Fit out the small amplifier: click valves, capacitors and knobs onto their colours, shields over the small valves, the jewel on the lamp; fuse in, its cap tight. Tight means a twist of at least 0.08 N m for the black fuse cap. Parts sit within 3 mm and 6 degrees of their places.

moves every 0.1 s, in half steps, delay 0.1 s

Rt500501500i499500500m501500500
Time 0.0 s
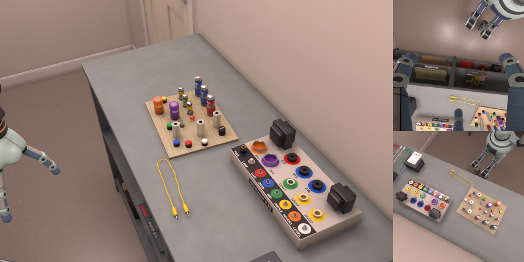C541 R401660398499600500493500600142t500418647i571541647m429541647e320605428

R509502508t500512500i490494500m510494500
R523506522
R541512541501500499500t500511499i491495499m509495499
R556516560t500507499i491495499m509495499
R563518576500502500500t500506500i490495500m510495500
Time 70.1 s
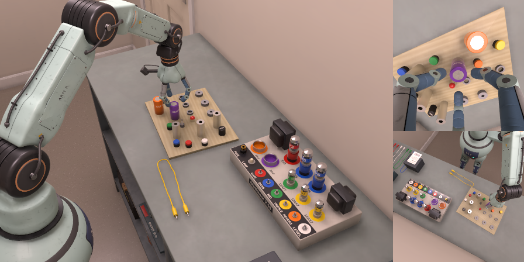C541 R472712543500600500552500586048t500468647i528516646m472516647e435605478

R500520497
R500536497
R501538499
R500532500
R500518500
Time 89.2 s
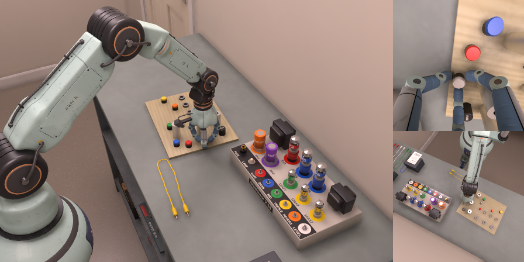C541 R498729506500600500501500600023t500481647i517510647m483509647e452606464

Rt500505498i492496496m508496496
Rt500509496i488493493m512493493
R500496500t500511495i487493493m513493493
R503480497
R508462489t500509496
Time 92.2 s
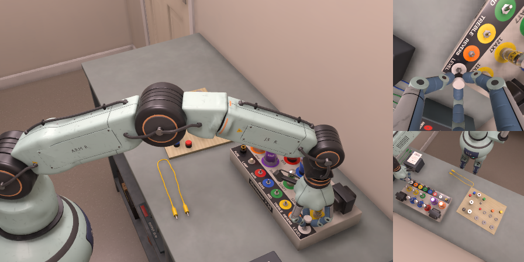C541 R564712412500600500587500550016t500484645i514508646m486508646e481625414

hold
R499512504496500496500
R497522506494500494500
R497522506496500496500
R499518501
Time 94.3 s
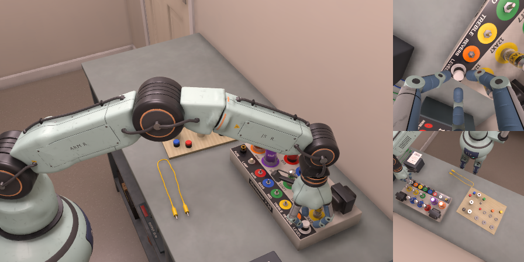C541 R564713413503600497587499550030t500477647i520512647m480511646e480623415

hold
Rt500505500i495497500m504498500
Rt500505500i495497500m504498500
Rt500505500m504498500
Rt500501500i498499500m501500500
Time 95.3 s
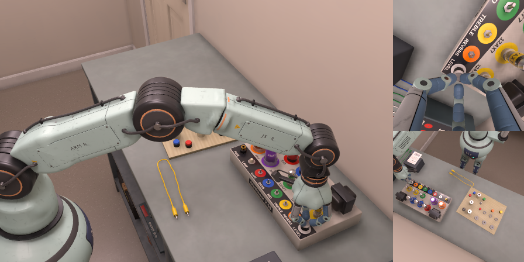C541 R564713413503600497587499550007t500489645i509505645m489506645e480623415

R500520500
R500522500t500494503
R501528499t500494503i506504503m498501501
R503532500t500493504i507504504
Rt500491505i508504504
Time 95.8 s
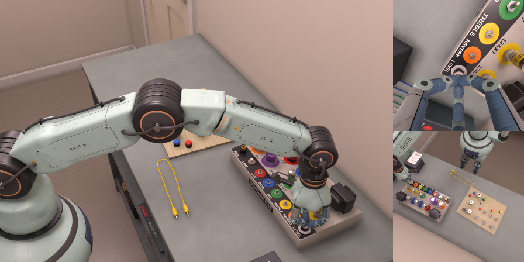C541 R564715413503600497587499550004t500491643i507504644m489507646e480624415

Rt500490505i509505505
Rt500489506i510505505
Rt500488506i511506506
R503528500t500481506i518510506m495503500
R501514501t500478507i520511506
R500496503t500476507i522513506m495503500
R490486516t500481503i527516505m492504500
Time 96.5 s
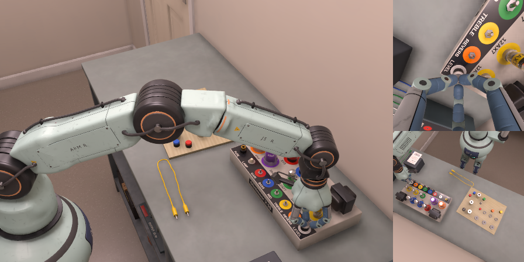C541 R564715413503600497587499550014t500483646i510506644m486509646e480625415

R476478536501498499500t500499498i517510502
R459478561501496499500t500505496i500500498m495503500
R448484581500496500500t500507497i492495498
R444490588i491495498
R441492591500496503500
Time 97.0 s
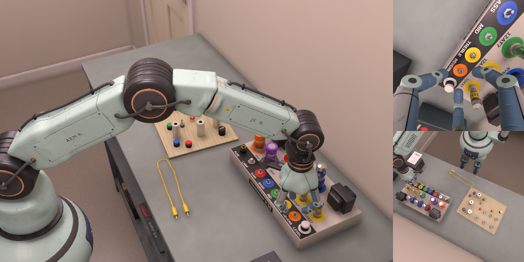C541 R556711425503600498586498552041t500472647i528516648m478513646e475613421

R440496589
R440498589501496501500i499499500
R438498591501496501500
R440498592501496501500
R441500591501494501500
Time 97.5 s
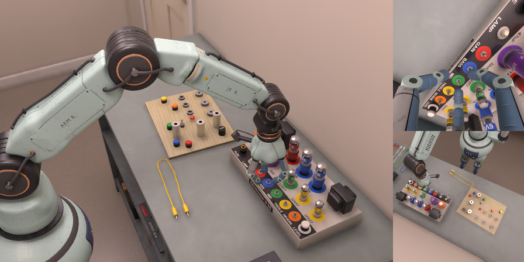C541 R540709449503600498584499555036t500474646i523513647m478513646e465602433

R440500592501494501500
R440502592501496501500
R441500591501496501500
R440500589501494501500
R441500591501494501500
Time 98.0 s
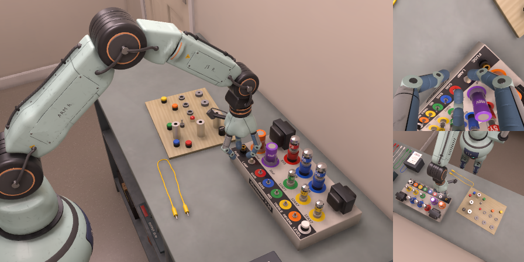C541 R524709474502600499581499558036t500474646i523513647m478513646e457598444

R441500591501494501500
R441500591
R438500591501496501500
R438502591500494503500
R440500592501494501500
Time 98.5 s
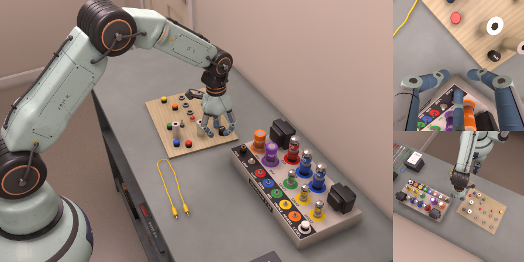C541 R508709499502600499578499562036t500474646i523513647m478513646e450597455

R441500591501496501500
R440502589501496501500
R440504589501494501500
R441506591
R441510591501496501500
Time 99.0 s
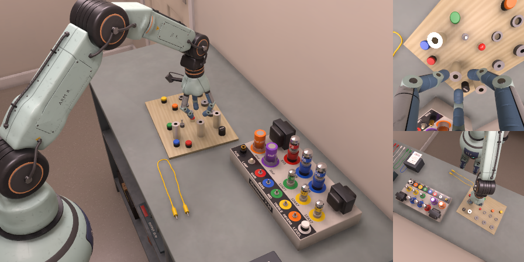C541 R491709523501600499575500566036t500474646i523513647m478513646e443601467

R441514591501496501500
R440520589501496501500
R444532585
R448542578501498501500
R464550557
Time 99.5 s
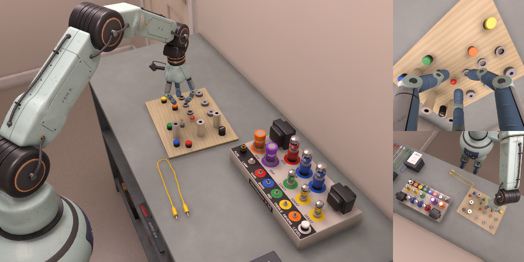C541 R474716549500600499573500568036t500474646i523513647m478513646e436614484

R479550533
R493532513
R500510503
hold
hold
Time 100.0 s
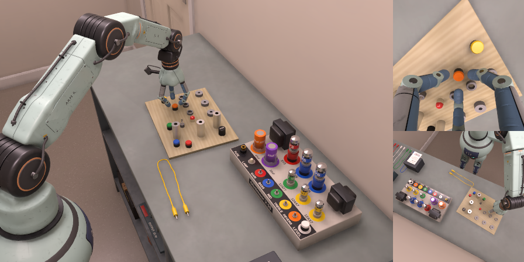C541 R470724556500600500573500569036t500474646i523513647m478513646e435620487

R503512500
R504526499
R504530499
R503522500
R500512500
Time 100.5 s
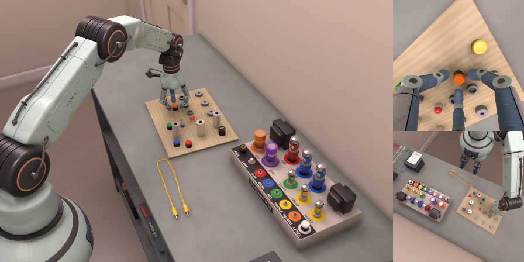C541 R471728556500600500573500569036t500474646i523513647m478513646e436622488

R500504500
hold
Rt500505500i495497500m505497500
Rt500511500i490494500m510494500
Rt500511500i489494500m510494500
Rt500502500i496498499m503498499
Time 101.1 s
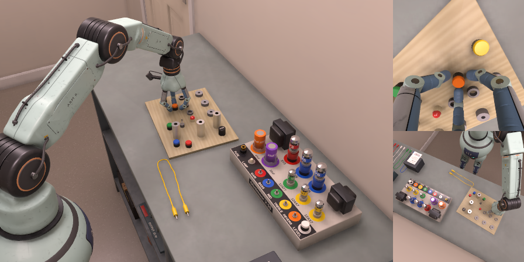C541 R471730556500600500573500569028t500479646i519511647m481511647e436623488

Rt500505498i492496496m507496496
Rt500509496i488493493m512493493
R501498499t500511495i487492493m513493493
R503480494
R508458486
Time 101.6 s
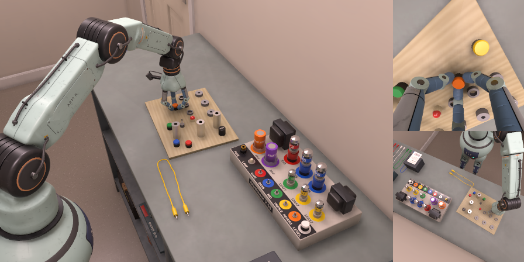C541 R471729556500600500573500569016t500484646i514508646m486508646e436623488

R522442463
R541440439500502500500
R552450422
R556464415499502501500
R559476412499504501500
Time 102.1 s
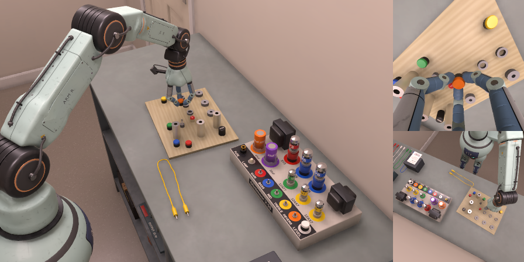C541 R480715541500600501573500568016t500484646i514508646m486508646e440608476

R562484409
R562490409499504499500
R562492409499504499500
R562494409499504499500
R560498408500504500500
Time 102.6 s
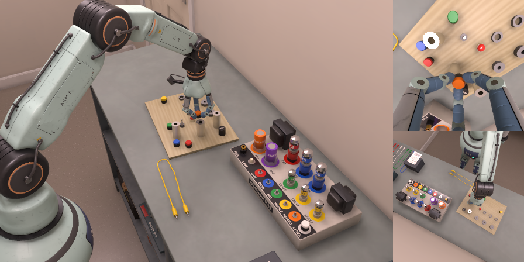C541 R497711517500600500576500565016t500484646i514508646m486508646e447600463

R559500409499504501500
R560500408497506500500
R563500408499506499500
R563500408
R562500409500504500500
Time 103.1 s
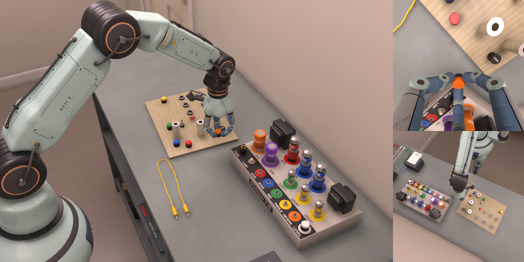C541 R512711494500600500578500562016t500484646i514508646m486508646e453599453

R560500408499506499500
R560500408499504499500
R562500409499504499500
R562500409500504500500
R560500411500504500500i489492493m511494494
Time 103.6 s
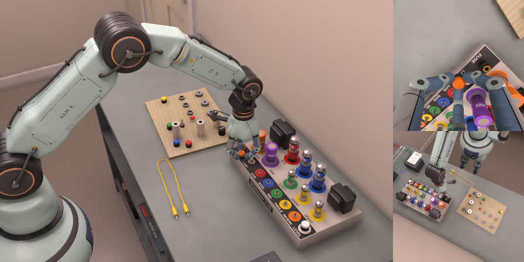C541 R528711469500600500581500559016t500484646i514508646m486508646e461601442

R560500408499504499500
R560500408499504499500
R562500409
R562500409499502499500
R560500408499502499500
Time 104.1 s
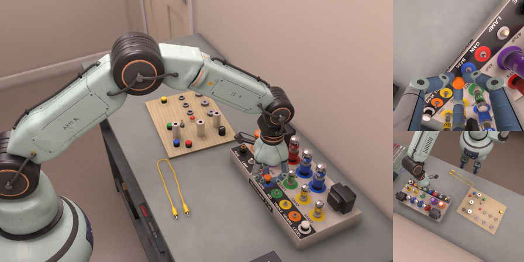C541 R546711442500600500583500556016t500484646i514508646m486508645e471609428

R557502411500502500500
R549508428500502500500
R535514447
R518510473
hold
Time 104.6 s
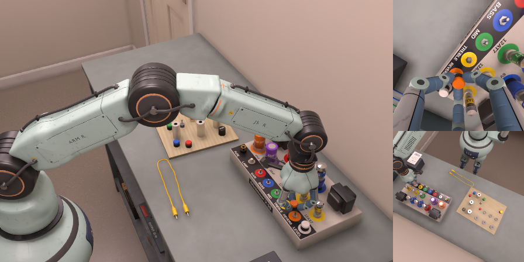C541 R559713424499600501584500555016t500484646i514508646m486508645e478619420

R501500501499500499500
hold
hold
R500506500496500504500
R500514503493500510500
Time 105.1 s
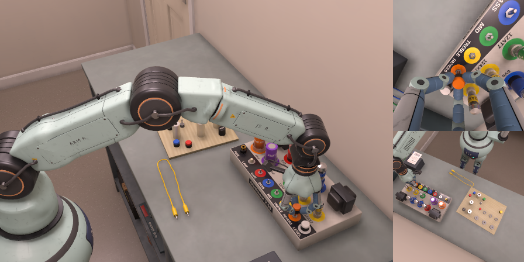C541 R559713423500600500584500555016t500484646i514508646m486508645e478620419

R500520503
R500518500
R499516499
R500516500t500508496i492495496m508496497
R501510501t500503499i497498499m503499499
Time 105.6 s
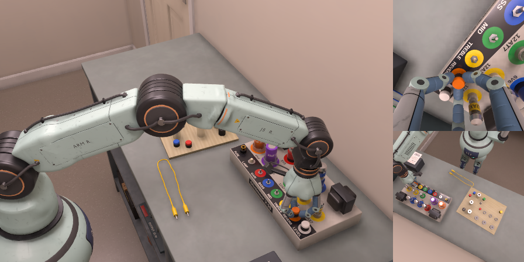C541 R559718423496600497583505555016t500484646i514508646m486508645e480625420

Rt500499500i501500500m499500500
Rt500497500i503502500m497501500
R500504500t500496500i504502500m496502500
hold
Rt500497500
